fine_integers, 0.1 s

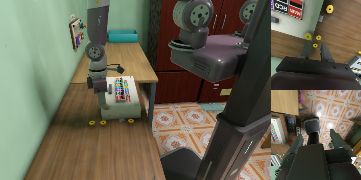R 387 -143 371, 0 0 -100, 0 -100 0, 94. L 168 498 114, -1 -1 -100, -97 22 0, 35. Base. Camera -372 630 502, 75 -40 -52, -46 -89 2
38733,-14334,37060,31404,4,-20,9400,16849,49778,11419,19502,-24483,96,3522,0,0,0

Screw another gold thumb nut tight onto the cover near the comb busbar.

38755,-14351,37049,31415,3,-9,9400,16595,49897,11087,21487,-22787,50,3522,4,4,1
